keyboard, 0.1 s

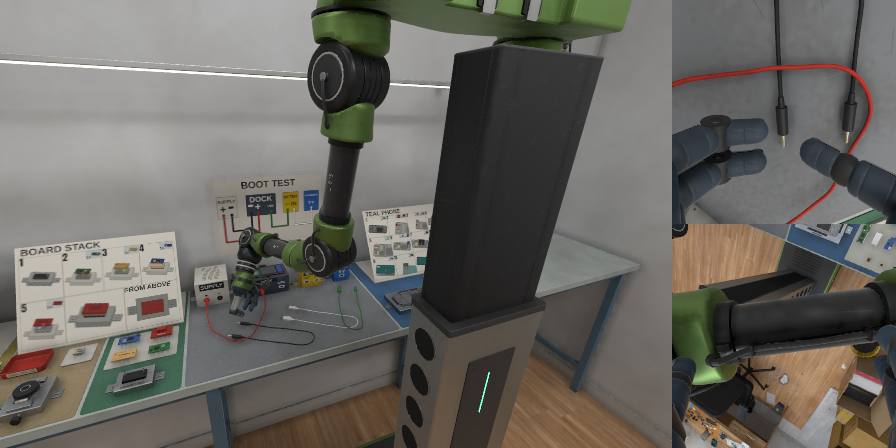R 550 -38 950, -27 91 -32, 61 42 67, 126, tips 0 -75 146, 12 74 147, -12 74 147. L -278 626 832, -4 100 -3, -27 -4 -96, 20, tips 0 19 129, 12 -19 131, -12 -18 130. Base. Camera 1525, 1 35 94, 100 -2 0

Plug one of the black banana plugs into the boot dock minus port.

L> x1
